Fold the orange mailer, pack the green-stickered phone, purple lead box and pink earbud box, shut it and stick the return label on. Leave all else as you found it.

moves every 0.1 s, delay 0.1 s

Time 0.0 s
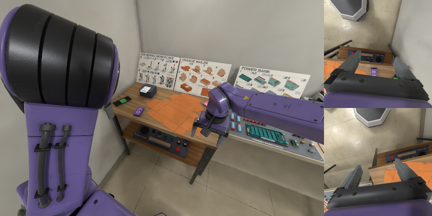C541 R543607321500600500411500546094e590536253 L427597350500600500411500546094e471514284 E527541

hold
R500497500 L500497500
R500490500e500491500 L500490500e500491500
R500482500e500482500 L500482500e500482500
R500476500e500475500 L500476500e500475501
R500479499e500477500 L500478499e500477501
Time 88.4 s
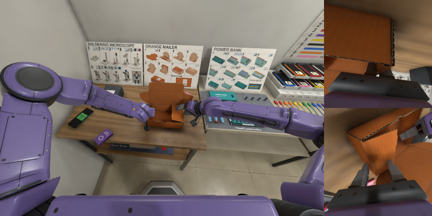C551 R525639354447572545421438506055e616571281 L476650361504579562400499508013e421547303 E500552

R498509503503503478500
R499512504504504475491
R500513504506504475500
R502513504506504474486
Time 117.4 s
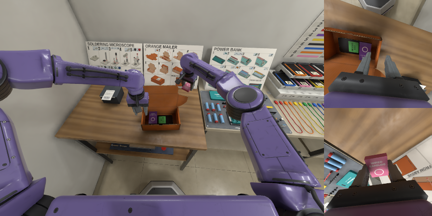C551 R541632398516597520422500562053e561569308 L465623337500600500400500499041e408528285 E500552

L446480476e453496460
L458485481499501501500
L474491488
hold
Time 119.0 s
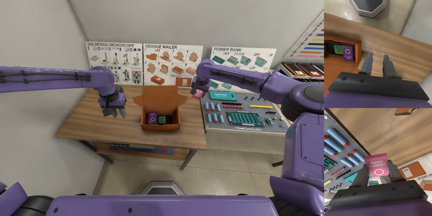C551 R554629373512596525410500544053e598556294 L446616330500600499400500500030e395527274 E500552

R492501427498486500500e540495466
R482500432498485500500e528497474
R466501440498485500500
R452501450499485500500
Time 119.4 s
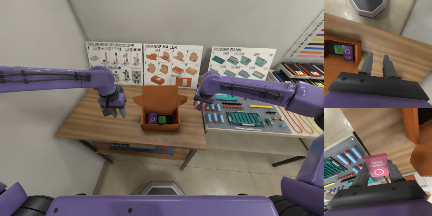C551 R550629352508596526404500529053e608555286 L446616330500600499400500500030e394527274 E500552

R440502466499486500500
R432502481499486500500e466492526
R427503492499486500500e456495532
R425504498500486501500e450499533
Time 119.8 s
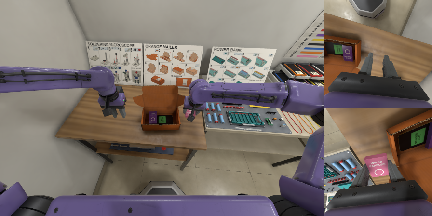C551 R531629344505597526401501514053e599552292 L446616330500600499400500500030e395527274 E500552

R425503499500486501500e448501530
R430503499501487501500e449503526
R449502499500490501500
hold
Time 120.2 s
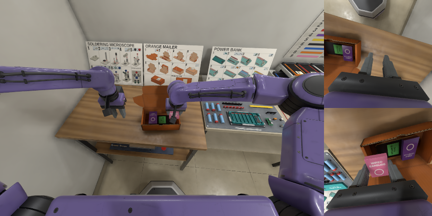C551 R509631343501597526400501501053e584552300 L446616329500600499400500500030e395527273 E500552

R488500500
hold
hold
hold
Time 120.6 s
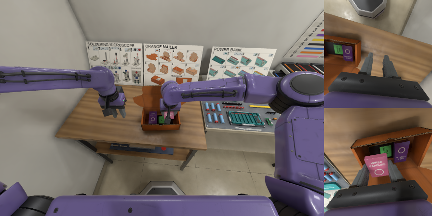C551 R506631343499597526400500498053e582552301 L446616330500600499400500500030e395527274 E500552

R500518505
R500536510
R501552511e490528511
R500554509e492531510
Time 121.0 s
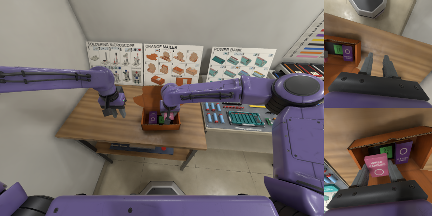C551 R506639346500597525400500498053e580556303 L446616330500600499400500500030e395527274 E500552

R500544505 L501500501500502500500
R500530502 L501499502501505499500
R500516500 L503497506501512499500
R501507500501500500510 L504496509502518498500
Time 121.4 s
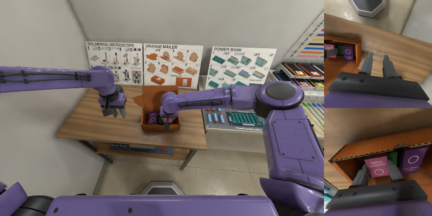C551 R506650347500597526400500498053e578563305 L446616330500600500400500505030e394527274 E500552

R500498500 L505496512502523498500
R500489500 L506497513502526498503e493513508
R500471498 L506496514503526498500e493514509
R500455495e510477492 L506496514503527497500
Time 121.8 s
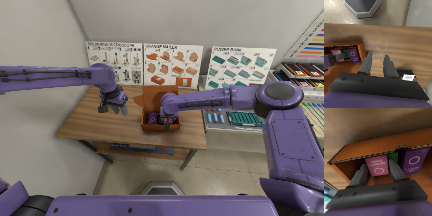C551 R506648347499596526400500498063e579561305 L448615334503600501405502531033e393531276 E500552

R502444491500498500500e513472489 L506496514503526497500
R504444489499495500500e516473487 L506496514502526497500
R510455491499488499500e521482487 L506496514502526498500
R515469496499482499500e524493488 L507496514502527498505
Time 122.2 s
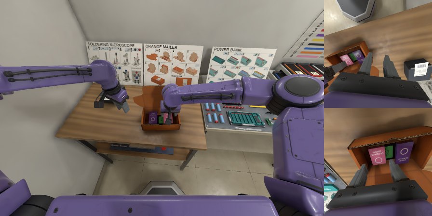C551 R507631344498596526400500494063e584553301 L450614339506600502417504556033e391535279 E500552

R519480500499477498500e528502488 L507496514503527497500
R521485502499474499495e529507488 L507496514503527497500
R522486503498473498500e528508488 L506496514503526497500
R521486502498473498500e526508488 L506495514503526497500
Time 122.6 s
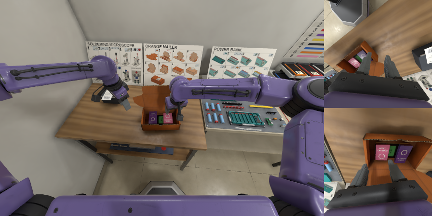C551 R513626344494597524404501472058e590554298 L452613342509600503435504576038e391538281 E500552

R521487503499473498500 L507495516503526498500
R521487502499473499495 L508496518502526498504
R522487503499473499500 L510496521502527498500
R522487503498474499500 L511496524502527497500
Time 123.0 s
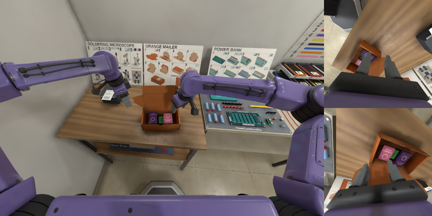C551 R520621345488597520419502442053e600557293 L455611348513599502462503593042e393541286 E500552

R522487503499474499500e516508490 L512496526503527497500
R522487503499474498495e515509491 L511496525503525497500
R521487503499473498500 L509496521503521498500
R521487502499473498500 L507497516502517498500
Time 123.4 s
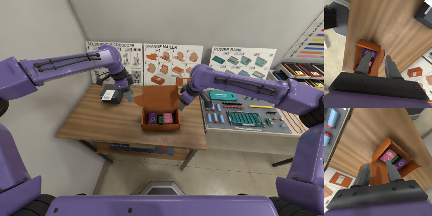C551 R527617346484598515438502421048e605559290 L458610356516599500489502599042e397545291 E500552

R521487502499473499500 L504498510
R521486503499473499496
R517487507498473499500
R511488512498474498500
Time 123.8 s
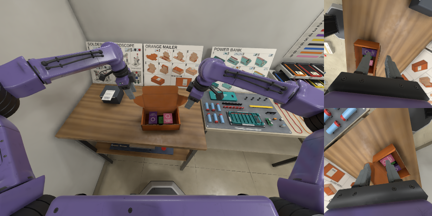C551 R533613347482598509464502407044e607560288 L459609358517598500498501600042e398546293 E500552

R500490522499474498500e483503515
R491492530499474499500e473505523 L500500500500500500500
R487493531499477499500
R487495527499481499500
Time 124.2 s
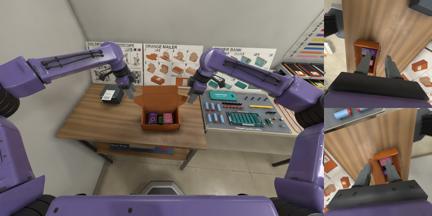C551 R532610355482598502491500400044e601561294 L459609358517598500498501600042e399546293 E500552

R491497518 L500500500
R495498509501494500500
R498499503501498500500
hold
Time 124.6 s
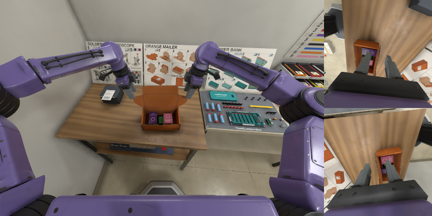C551 R530609359483598500502500400044e596561297 L459609359517598500498501600042e399546293 E500552

hold
hold
R497519502 L503519500
R495535502 L505535500501500500500e500514507
R495539502 L506539500e500517508
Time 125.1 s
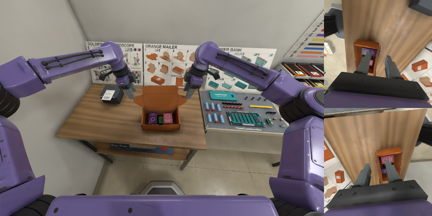C551 R530611360483598500502500400044e596563298 L460611359517598500498501600042e399547294 E500552

R496528502 L505529501
R497516502 L503516501
R498508500500500500460 L502508500501500500460
R499505501500500500460 L501504501500500500460
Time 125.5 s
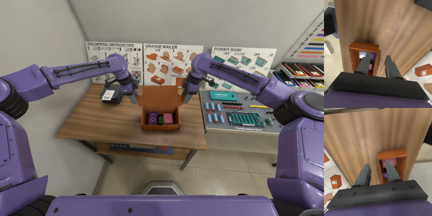C551 R528620360483598500502500400044e595566298 L461621359517598500498500600041e399551295 E500552

R500502503500500500464 L500503503500500500472
R500501505 L500502504
R500502505500501500500 L500502504500499500500
R499502501500507500500e502503499 L500502501500493500500
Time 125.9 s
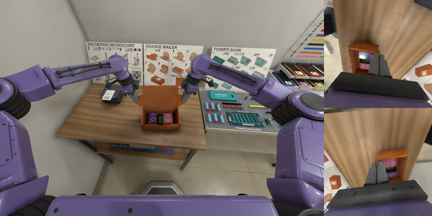C551 R528621361483598500502500400006e594566299 L461621360517598500498500600006e400551296 E500552

R499502498501515500500 L501502497501485500500
R499502494501521500500 L501502494501479500500
R498502492501525500500 L502502492501475500500
R498502491501526500500 L503502492501474500500
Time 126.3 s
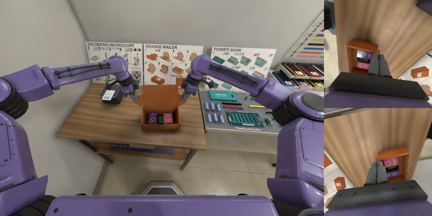C551 R528621360483598503487501401006e596566298 L461621359517598504483499599006e398549294 E500552

R497502491501527501500 L503502492501473500500
R496502492501527501500e507494494 L504502492501473499500e499487493
R495502491501528501500e505494495 L505502491501473499500e501487493
R495502492501528501500 L506503492502473499500e502487494
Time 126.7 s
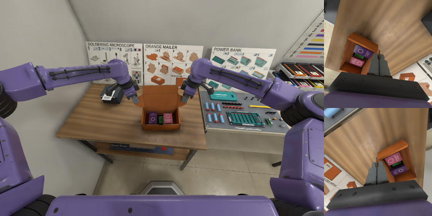C551 R528621358484598510460503408006e599563296 L462621356516598511456497590006e398544292 E500552

R494502492501527501500 L506503492502473499500
R494502492502527502500 L507503492502473499500
R493503492503527502500 L507503492502473498500
R493503492503527502500e501492497 L508504492503473498500
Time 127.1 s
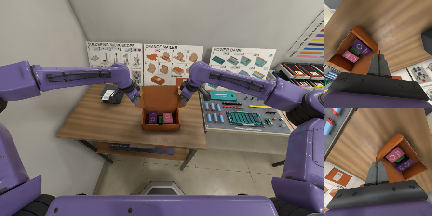C551 R526621355487598517435504424006e600560295 L463622354513598517432496573006e400539290 E500552

R493503492504526503500 L508504493504473498500
R492503492504526503500 L508504493505473498500
R492504493505526503500 L508504493505474497500e517481495
R492504493505526503500 L508504494505474497500e519481496
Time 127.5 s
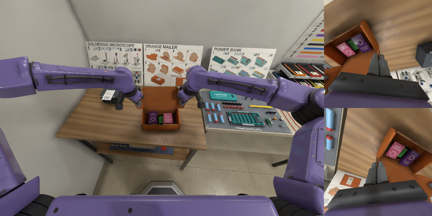C551 R524622353490596525416505446006e599557294 L466622351509596525414494551006e404532288 E500552

R491504493505526504500 L508504494505474496500e522481496
R491504494505526504500 L508504494505474496500e526480496
R491504494505526505500 L509504495506474496500e529480495
R491504495506526505500 L509505495506474495500
